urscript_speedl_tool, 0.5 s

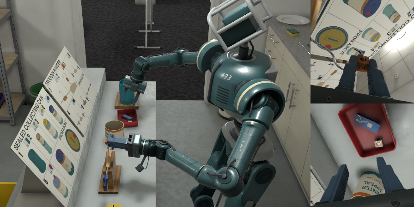R -126 969 1721, -33 94 -9, 94 33 -7, 48. L -168 897 1271, -99 -8 14, 1 -90 -44, 19. Base. Camera 1104, 0 49 87, 100 -1 0

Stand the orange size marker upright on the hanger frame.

speedl(in_tool([0.000, 0.000, 0.000, 0.00, 0.00, 0.00]), a=5) # right
rq_move(144) # right
speedl(in_tool([-0.027, -0.005, 0.004, 0.23, -0.01, 1.29]), a=5) # left
rq_move(233) # left
set_base([0.000, 0.000, 0.000])
